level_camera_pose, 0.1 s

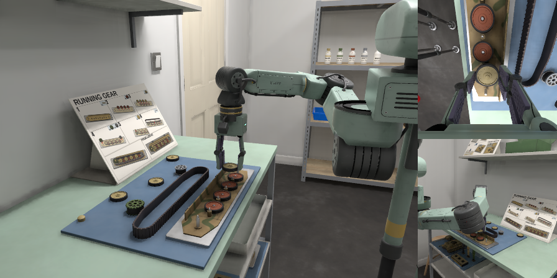R 60 335 850, 0 100 1, -93 0 36, 47. Base. Camera 417, 0 29 96, 100 1 0
R515584462500600501407500536047 B500500500

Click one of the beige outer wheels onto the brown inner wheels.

R516587459500600500407500536038
